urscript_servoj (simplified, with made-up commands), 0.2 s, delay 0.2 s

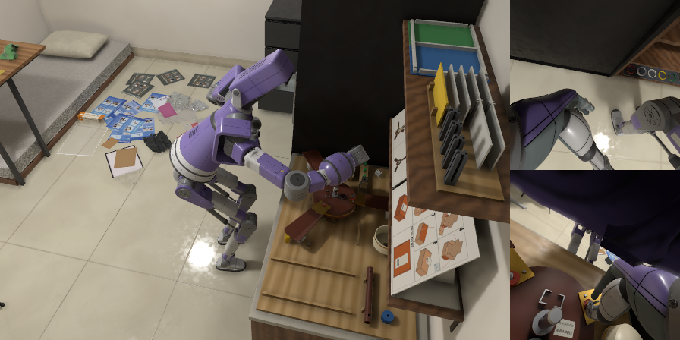R joints 112 47 -74 82 118 -106 -111, 483 -208 883, 6 10 -99, -86 51 0, 5, tips 15 33 124, 16 61 125, 7 44 74, -10 40 66. L joints -11 46 0 96 67 -56 18, 122 313 519, -59 -53 -61, -65 -12 75, 96, tips 15 12 123, 21 -106 124, 4 -106 125, -13 -107 122. Torso joints 325. Base. Camera 157 -1440 2181, 0 71 -71, 100 -1 -1
right: servoj([1.9555, 0.8167, -1.2981, 1.4257, 2.0659, -1.8429, -1.9353])
right: rq_move(242)
right: set_thumb([0.015, 0.033, 0.124])
right: set_index([0.016, 0.061, 0.125])
right: set_middle([0.007, 0.044, 0.074])
right: set_ring([-0.010, 0.040, 0.066])
left: servoj([-0.1840, 0.8011, -0.0050, 1.6743, 1.1752, -0.9757, 0.3109])
left: rq_move(0)
left: set_thumb([0.015, 0.012, 0.123])
left: set_index([0.021, -0.106, 0.124])
left: set_middle([0.004, -0.106, 0.125])
left: set_ring([-0.013, -0.107, 0.122])
set_torso([0.325])
set_base([0.000, 0.000, 0.0000])

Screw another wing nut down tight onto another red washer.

right: servoj([1.8783, 1.0234, -1.2318, 1.6574, 2.0618, -1.4800, -1.5623])
right: rq_move(243)
right: set_thumb([0.016, 0.033, 0.124])
right: set_index([0.015, 0.061, 0.125])
left: servoj([-0.1826, 0.8004, -0.0059, 1.6717, 1.1761, -0.9755, 0.3089])
